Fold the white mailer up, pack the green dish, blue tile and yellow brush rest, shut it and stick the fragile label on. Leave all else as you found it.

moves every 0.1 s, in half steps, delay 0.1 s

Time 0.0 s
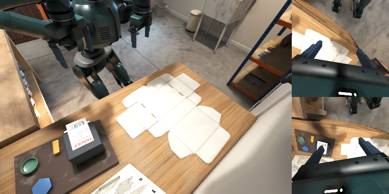C551 R442584360499600500550500587110e370550364 L499598414500600499550500586110e529556482

hold
R500494500 L500494500
R500480500e500482500 L500480500e500482500
R500464500e500464500 L500464500e500464500
R500456500e500456500 L500456500e500456500
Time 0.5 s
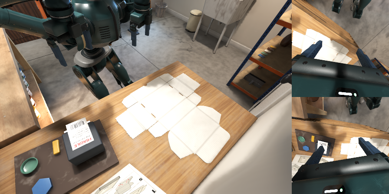C551 R442581359499600500550500587110e370548364 L499595414500600499550500586110e529554482

R500458500e500458500 L500458500e500458500
R500466500e500462498 L500466500e502462500
R500482500e498478498 L500482500e502476500
hold
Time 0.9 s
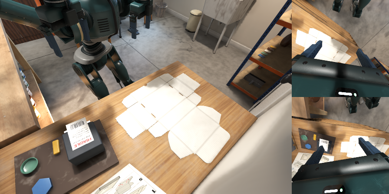C551 R442572360499600500550500587110e370539364 L499586414500600499550500586110e529545482

hold
hold
hold
hold
B502502495
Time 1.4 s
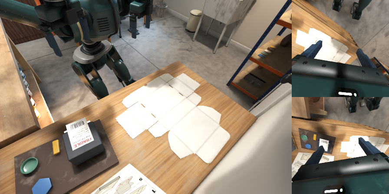C551 R442573360500600500550500587110e370538364 L499586414500600499550500586110e529544482

B509508484
B517516469
B524523456
B529527447
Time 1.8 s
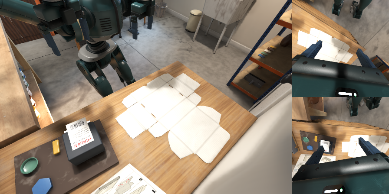C551 R441573360500600500556500583110e370538368 L502586411500600499556500583110e535544478

L500500500 B532529443
B531528445
B527524451
B520519462
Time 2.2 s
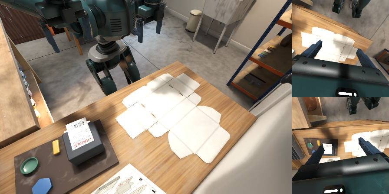C551 R441572363499600500569500572110e372538383 L510586403500600500569500572110e553544464

B512512476
hold
hold
hold
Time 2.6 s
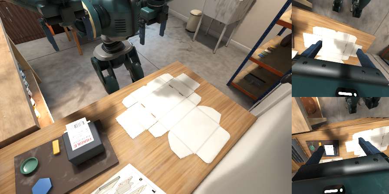C551 R441572364499600500573500568110e373538389 L512586399500600500573500568110e560544456

hold
hold
hold
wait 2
R502500502500500498500
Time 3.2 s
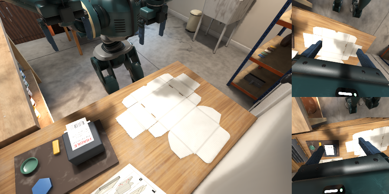C551 R440573364500600500573500568110e373538389 L511586399500600499573500568110e560544456

R508502503504502494500
R515504507507506489500e496504500
R521506512509510485500e492506505
R529504518510512479500e490510505
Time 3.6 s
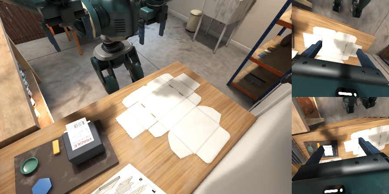C551 R442573365504600503575495566110e373539389 L511586399500600499573500568110e560544456

R536502519516514473500e486514503
R542498523520518468500e484518501
R550492526525522464500e484522501
R556484530531524460500e484524501
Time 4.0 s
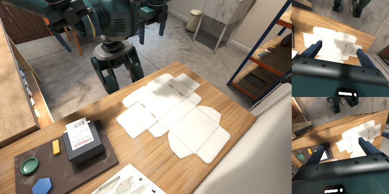C551 R450573369524596512579473556110e370542390 L511586399500600499573500568110e560544456

R560474529537528457500e482526501
R562464527543532457500e482530499
R562450523551536454500e482534497
R560436518559536453500e482536497
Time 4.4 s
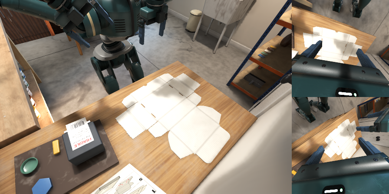C551 R463568376557577528573437526110e367547390 L511586399500600499573500568110e560544456

R555424508565538453500e484536497
R548416496573538454500e486540495
R539412483583538458500
R529412464591536459500
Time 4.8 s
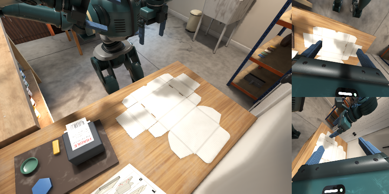C551 R475552378587535535545416469110e363555389 L511586399500600499573500568110e560544456

R518418446597534460500
R511430431604530464500
R504450419610526468500
R501476410614524473500e502542480
